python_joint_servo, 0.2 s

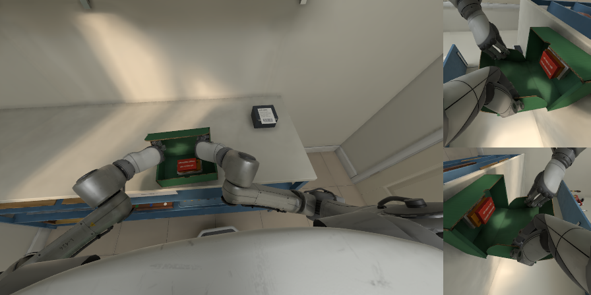R joints 16 24 -63 134 -20 -68 -19, 481 -7 977, 82 -13 -56, 19 98 6, 0, tips 17 40 134, 24 54 135, 7 55 134, -12 55 132. L joints -3 50 -39 143 -2 -46 -25, 480 199 976, 81 14 -56, -20 98 -5, 0, tips 17 -42 134, 19 -55 135, 6 -56 135, -11 -56 132. Torso joints 792. Base. Head -8 56. Camera 124 -8 1478, 55 -8 -83, -14 -99 0
right.servo_j([0.271, 0.424, -1.097, 2.344, -0.341, -1.190, -0.337])
right.gripper.move(0.000)
right.move_thumb(0.017, 0.040, 0.134)
right.move_index(0.024, 0.054, 0.135)
right.move_middle(0.007, 0.055, 0.134)
right.move_ring(-0.012, 0.055, 0.132)
left.servo_j([-0.047, 0.877, -0.678, 2.501, -0.029, -0.800, -0.431])
left.gripper.move(0.000)
left.move_thumb(0.017, -0.042, 0.134)
left.move_index(0.019, -0.055, 0.135)
left.move_middle(0.006, -0.056, 0.135)
left.move_ring(-0.011, -0.056, 0.132)
torso.move(0.792)
base.move(0.000, 0.000, 0.000)
head.move(-0.140, 0.979)

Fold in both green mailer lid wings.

right.servo_j([0.144, 0.428, -1.132, 2.250, -0.636, -0.980, -0.288])
right.move_thumb(0.019, 0.067, 0.123)
right.move_index(0.021, 0.041, 0.129)
right.move_middle(0.006, 0.050, 0.131)
right.move_ring(-0.011, 0.047, 0.129)
left.servo_j([-0.223, 0.752, -0.641, 2.416, -0.268, -0.572, -0.502])
left.move_thumb(0.013, -0.069, 0.122)
left.move_index(0.021, -0.039, 0.127)
left.move_middle(0.006, -0.049, 0.132)
left.move_ring(-0.011, -0.049, 0.129)
head.move(-0.140, 0.976)
